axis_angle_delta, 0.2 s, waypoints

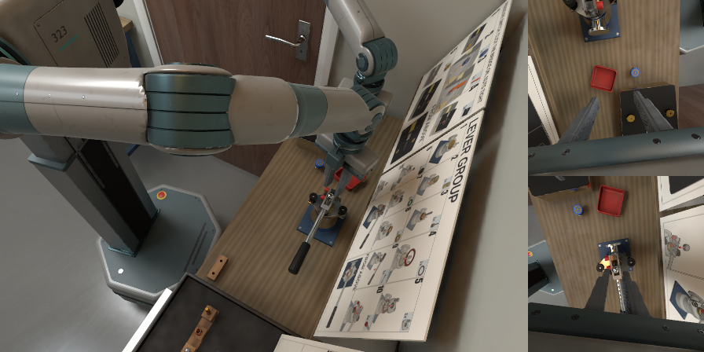R 696 -19 195, -1 0 -100, 86 -51 -1, 25. L 715 181 166, 0 0 -100, -98 20 0, 70. Base. Camera 661 -497 903, -16 54 -83, 96 29 0

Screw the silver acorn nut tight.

right position: 0.0 0.0 0.4; rotation: 0.10 -0.46 0.88 0.5; gripper: 7.0
left position: 0.1 0.0 0.0; rotation: -0.10 -0.96 0.26 0.2
base: 0.0 0.0 0.0
